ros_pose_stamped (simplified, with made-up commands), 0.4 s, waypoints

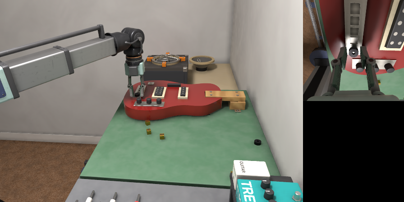R 662 -469 77, 0 0 -100, 8 -100 0, 29. Base. Camera -322 -708 526, 88 16 -44, 16 -99 -5
pose: {position: {x: 0.6617, y: -0.4688, z: 0.0773}, orientation: {x: -0.999, y: -0.039, z: -0.001, w: 0.000}}
gripper: {position: 0.0295}
base: {forward: 0.0000, left: 0.0000, turn_left: 0.000}

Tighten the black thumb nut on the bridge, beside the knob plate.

pose: {position: {x: 0.6616, y: -0.4688, z: 0.0772}, orientation: {x: -0.856, y: -0.517, z: 0.000, w: 0.001}}
base: {forward: 0.0005, left: -0.0003, turn_left: 0.000}
